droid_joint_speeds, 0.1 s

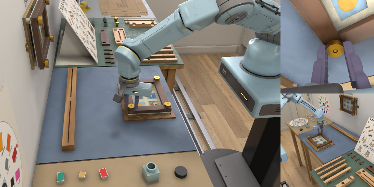R joints -39 65 -45 95 45 57 58, 601 105 53, 0 0 -100, -96 28 0, 22. Torso joints 585. Base. Camera 718 887 640, -16 -81 -56, -99 16 6

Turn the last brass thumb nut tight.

[-0.08, 0.10, -0.21, 0.00, 0.16, 0.17, 0.70, 0.82, 0.000, 0.000, 0.000, 0.00]
